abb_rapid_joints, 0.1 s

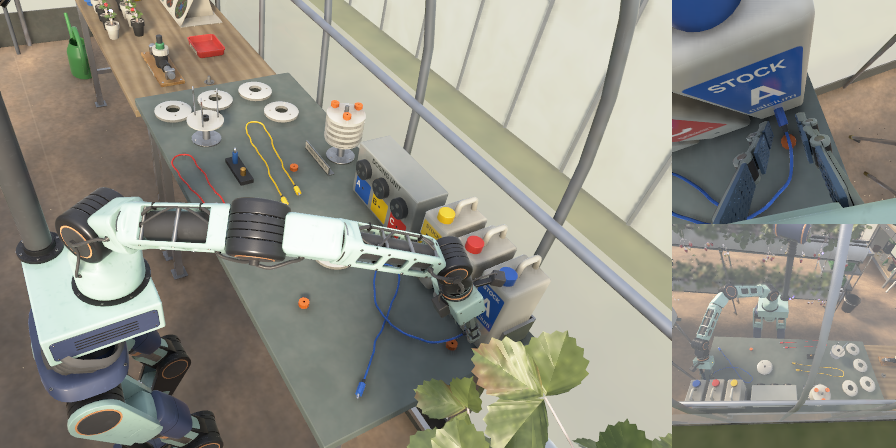R joints 57 62 44 63 -35 44 -14, 668 -386 75, 43 -4 -90, -9 -100 0, 36. Torso joints 366. Base. Camera -19 -807 1015, 43 59 -68, 86 -49 11
MoveAbsJ [57.0,62.1,44.2,63.1,-35.1,44.3,-13.8], vmax, fine, tool0;
g_MoveTo 35.6;
Set_torso [365.7];
Set_base [0.0,0.0,0.0];

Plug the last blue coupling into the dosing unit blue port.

MoveAbsJ [56.4,54.7,39.0,71.1,-34.6,40.1,0.1], vmax, fine, tool0;
Set_base [0.1,0.0,0.0];
